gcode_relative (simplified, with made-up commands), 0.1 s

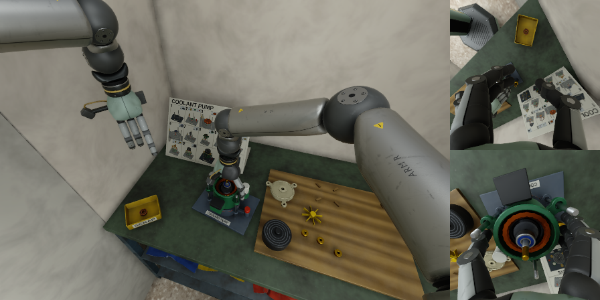R 570 -16 981, -3 2 -100, 63 78 0, 119, tips 0 -69 145, 23 67 147, 0 68 147, -23 67 147. L 588 251 1224, 0 0 -100, 87 49 0, 35, tips 0 27 145, 23 -26 146, 0 -26 146, -23 -103 129. Base. Head -1 45. Camera 138 0 1617, 70 -1 -71, -2 -100 0

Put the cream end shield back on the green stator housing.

T1 G91 G1 X-0.6 Y0.0 Z0.8 A0.0 B0.0 C0.0 S118.6
